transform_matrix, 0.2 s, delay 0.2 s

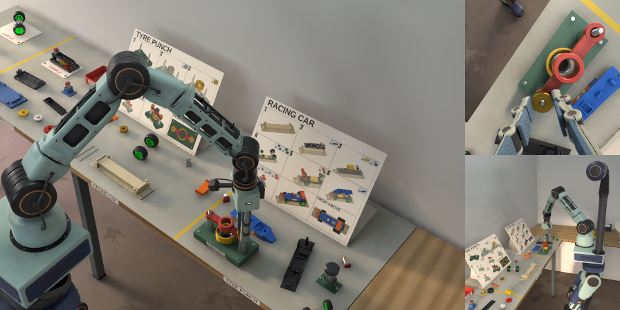R 427 -343 109, 0 -1 -100, 66 75 0, 31. Base. Camera -517 -988 1414, 60 44 -67, 60 -80 2
matrix: -0.748 0.664 0.003 0.427 0.664 0.748 -0.006 -0.343 -0.006 -0.002 -1.000 0.109; gripper: 0.031
base: 0.000 0.000 0.000

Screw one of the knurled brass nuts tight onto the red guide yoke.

matrix: -0.738 0.674 0.002 0.427 0.674 0.738 -0.005 -0.342 -0.005 -0.002 -1.000 0.108; gripper: 0.046
